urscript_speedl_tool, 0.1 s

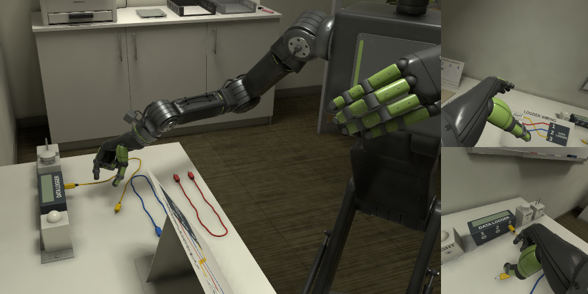R -282 638 1084, -26 86 -44, -85 0 52, 31, tips 15 15 124, 15 79 126, 6 43 74, -10 40 66, -21 39 60. L 186 226 590, -66 65 39, 62 17 77, 96, tips 15 12 123, 21 -106 124, 4 -106 125, -13 -107 122, -28 -104 102. Base. Camera 719, 1 45 89, 100 -2 0

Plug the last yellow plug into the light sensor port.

speedl(in_tool([-0.017, -0.097, 0.017, 0.48, 0.01, -0.84]), a=5) # right
rq_move(173) # right
set_thumb([0.000, 0.000, 0.000]) # right
set_index([0.000, 0.000, 0.000]) # right
set_middle([0.000, 0.000, 0.000]) # right
set_ring([0.000, 0.000, 0.000]) # right
set_little([0.000, 0.000, 0.000]) # right
speedl(in_tool([0.000, 0.000, 0.000, 0.00, 0.00, 0.00]), a=5) # left
rq_move(0) # left
set_thumb([0.000, 0.000, 0.000]) # left
set_index([0.000, 0.000, 0.000]) # left
set_middle([0.000, 0.000, 0.000]) # left
set_ring([0.000, 0.000, 0.000]) # left
set_little([0.000, 0.000, 0.000]) # left
set_base([0.000, 0.000, 0.00])
